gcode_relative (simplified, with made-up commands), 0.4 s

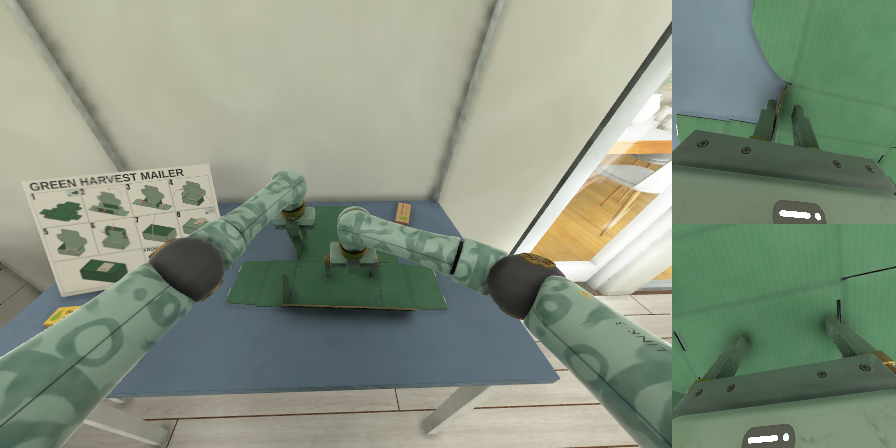R 591 -42 16, 20 0 -98, 0 -100 0, 109. L 697 114 47, 17 -2 -99, -4 -100 1, 24. Base. Head 0 39. Camera 184 0 524, 78 0 -63, 0 -100 0

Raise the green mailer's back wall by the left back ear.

T1 G91 G1 X0.0 Y0.0 Z0.0 A0.0 B0.0 C0.0 S110.0
T2 G91 G1 X0.0 Y1.0 Z-0.7 A0.0 B0.0 C0.0 S19.8
